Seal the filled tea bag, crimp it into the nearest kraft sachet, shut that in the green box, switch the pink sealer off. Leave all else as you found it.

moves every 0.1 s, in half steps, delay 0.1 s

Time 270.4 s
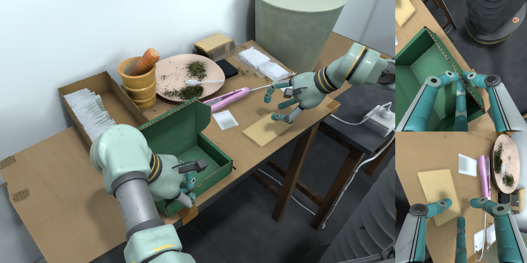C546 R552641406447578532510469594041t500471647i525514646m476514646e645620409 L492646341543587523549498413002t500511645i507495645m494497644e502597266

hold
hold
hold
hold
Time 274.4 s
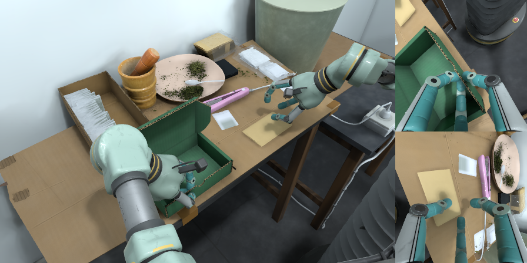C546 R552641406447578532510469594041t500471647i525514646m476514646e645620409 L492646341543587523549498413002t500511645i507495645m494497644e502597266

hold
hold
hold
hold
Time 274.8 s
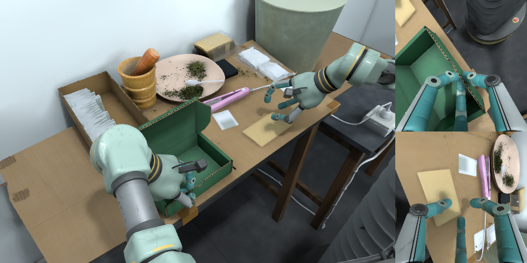C546 R552641406447578532510469594041t500471647i525514646m476514646e645620409 L492646341543587523549498413002t500511645i507495645m494497644e502597266

hold
hold
hold
hold
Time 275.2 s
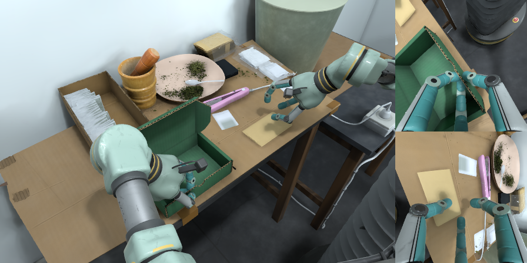C546 R552641406447578532510469594041t500471647i525514646m476514646e645620409 L492646341543587523549498413002t500511645i507495645m494497644e502597266

hold
hold
hold
hold
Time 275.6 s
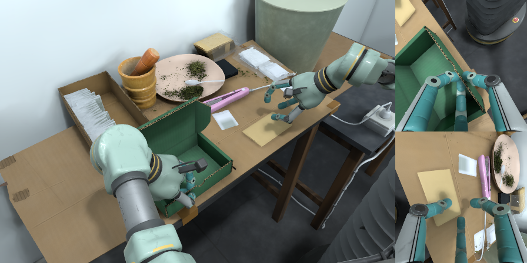C546 R552641406447578532510469594041t500471647i525514646m476514646e645620409 L492646341543587523549498413002t500511645i507495645m494497644e502597266

hold
hold
hold
hold
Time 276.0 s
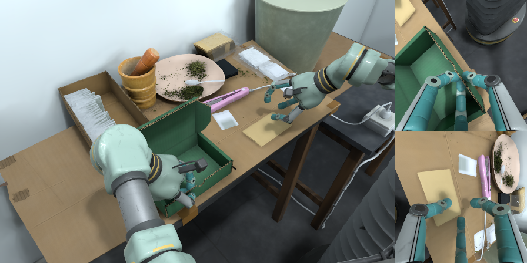C546 R552641406447578532510469594041t500471647i525514646m476514646e645620409 L492646341543587523549498413002t500511645i507495645m494497644e502597266

hold
R502498501
R502506501 Lt500490495i488508492m511506493
R502514499 Lt500491496i490507493m510506494
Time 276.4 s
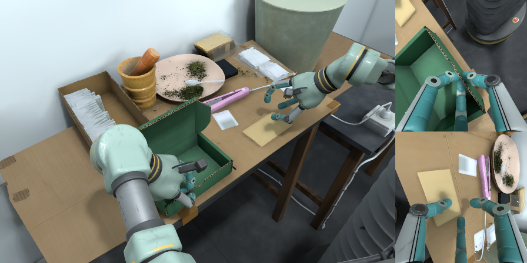C546 R552641406447578532510469594041t500471647i525514646m476514646e645620409 L492646341543587523549498413002t500511645i507495645m494497644e502597266

R504524499 Lt500497499i497502498m503502498
R504530499 Lt500501500i501499500m499500500
R504534499 Lt500502500i502499500m498499500
R502536499 Lt500500499i500501500m500500499
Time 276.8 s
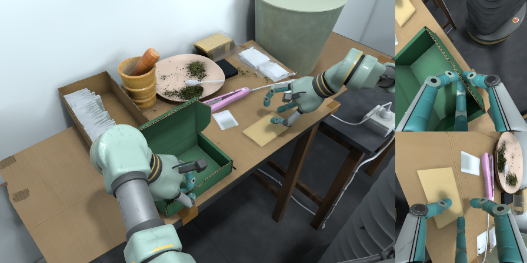C546 R553645406447579532510469594041t500471647i525514646m476514646e647622408 L492646341543587523549498413003t500512646i507494645m494496644e502597266

R502532499 L504490501t500501500i501500500m499500500
R502524501 L506482502t500504500i503498500m497498500
R504514499 L506470502t500507501i508496501m493496502
L508460500m493496502
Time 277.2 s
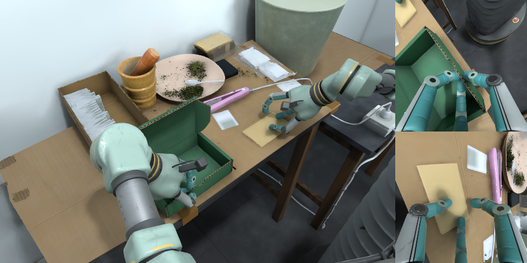C546 R552651405446578531510469595040t500472646i525514646m476514646e649624406 L493645341543587523549498413007t500515646i509494645m492496644e502597266

R507506504501494498500 L508446500i506497501m493496502e491480502
R511506505501486498500 L512434501499496502500i504498501m495497501e491476495
R516506509501474498500 L520434504503486503500t500501500m496498501
R522506511501466498500 L527444508507476506500
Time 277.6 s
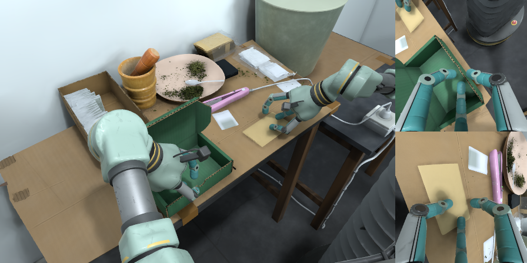C546 R553651405445578529507469595039t500473646i525514646m476514646e650623407 L494636341543587523550498413023t500520646i516490646m484491646e500593265

R524506511501460498500t500497502m498500501 L532462512510468509500i501500500
R524506511501456498500t500496502 L533476514512464510500
R522506511501456498500t500495502m497501501 L533484514512462510500
R522506511501456498500t500494502 L533486514512460510500
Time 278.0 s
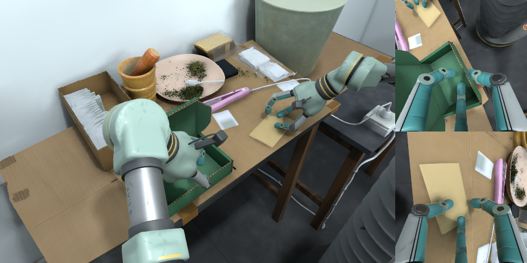C546 R555651407440578516485470594038t500475646i525514646m477514646e658618413 L498629343533588534564506424026t500521646i518489646m482490646e501591258

R522506509502458499500e532462532 L533486514512460510500
R522508509502458499500t500493502e526464531 L533488514512462510500
R522508509502458499500m497501501e522466525 L533486514512462510500
R522508509501456498500t500492502m497501501e517470522 L535486517512462510500
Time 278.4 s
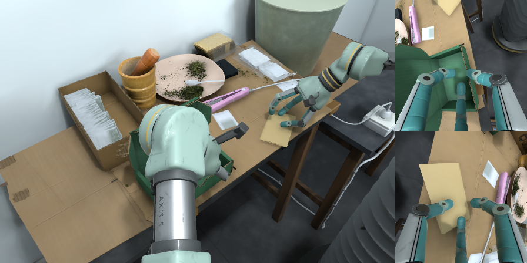C546 R558651408437578500462469587038t500475646i525514646m477514646e664612419 L503627346517587547580515442026t500521646i518489646m482490646e503591251

R523508507501456496500m496500501 L535486517512462510500
R523508507501456496500t500491502 L535488517512462510500
R524508505502456499500 L535488517512462510500
R524508505502458499500t500491502 L535486517512464510500
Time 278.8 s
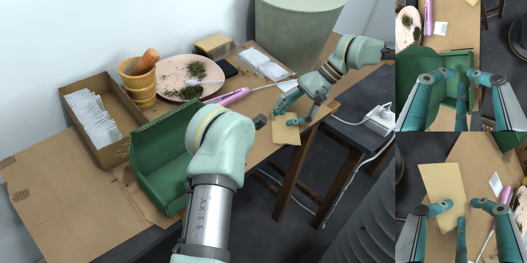C546 R561651408440578484440469574039t500474646i525514646m476515647e666606423 L509625350500584555590524464026t500521646i518489646m482490646e504593250

R524510503501458498500t500491502 L530488513510470507500
R522510502501456498500 L522490511508476507500
R522510502501456498500t500490503 L513494506505486504500
R523510500502456499500
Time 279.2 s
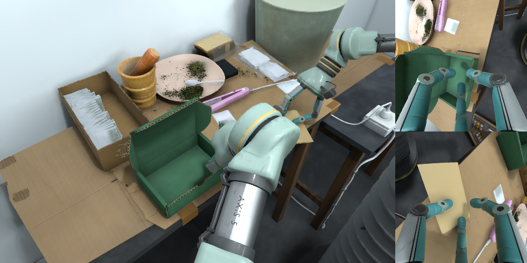C546 R564651409446578469423469556040t500473646i525514646m476515647e666603425 L513623352484580558594530485026t500521646i518489646m482490646e505597253

R523510499503456497500m496498501
R524510497502456499500t500489503
R524510497501456498500
R526510497501458498500m497497500
